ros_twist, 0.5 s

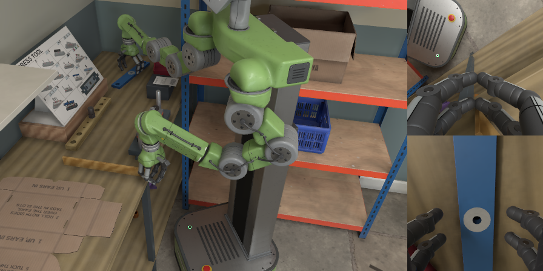R 263 -787 38, 0 0 -100, 73 -69 0, 78, tips 18 -47 147, 18 47 147, -18 47 147, -18 -47 147. L 342 38 19, 0 0 -100, 91 41 0, 0, tips 18 8 145, 18 -4 146, -18 -6 146, -18 7 146. Base. Camera 521 1008 985, -28 -74 -62, -94 34 3

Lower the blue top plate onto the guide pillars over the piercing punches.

right_twist: {linear: {x: 0.004, y: -0.005, z: -0.016}, angular: {x: 0.00, y: 0.00, z: 0.00}}
right_gripper: {position: 0.078}
right_thumb: {thumb_x: 0.000, thumb_y: 0.000, thumb_z: 0.000}
right_index: {index_x: 0.000, index_y: 0.000, index_z: 0.000}
right_middle: {middle_x: 0.000, middle_y: 0.000, middle_z: 0.000}
right_ring: {ring_x: 0.000, ring_y: 0.000, ring_z: 0.000}
left_twist: {linear: {x: 0.000, y: 0.000, z: 0.000}, angular: {x: 0.00, y: 0.00, z: 0.00}}
left_gripper: {position: 0.000}
left_thumb: {thumb_x: 0.000, thumb_y: 0.000, thumb_z: 0.000}
left_index: {index_x: 0.000, index_y: 0.000, index_z: 0.000}
left_middle: {middle_x: 0.000, middle_y: 0.000, middle_z: 0.000}
left_ring: {ring_x: 0.000, ring_y: 0.000, ring_z: 0.000}
cmd_vel: {linear: {x: 0.000, y: 0.000}, angular: {z: 0.000}}
